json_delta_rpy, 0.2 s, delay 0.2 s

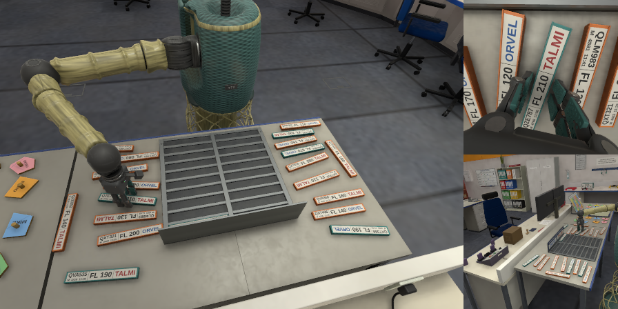R 615 -493 26, -1 0 -100, 95 -31 -1, 41. Base. Camera 1127 -271 817, -61 20 -77, 25 97 5

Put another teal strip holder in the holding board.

{"arm": {"position": {"x": 0.2, "y": -0.5, "z": 0.7}, "grip": 0.20}}
